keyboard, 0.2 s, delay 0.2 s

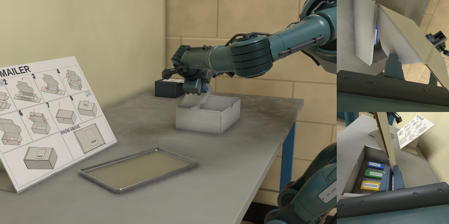R 174 244 1612, -54 30 -79, -77 -54 33, 6. L 118 264 1392, 34 58 74, 24 -82 52, 0. Base. Camera 416, 0 24 97, 100 0 0

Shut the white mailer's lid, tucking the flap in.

R> d8 f8 s3 i3 j6 x6 L> d6 f7 s4
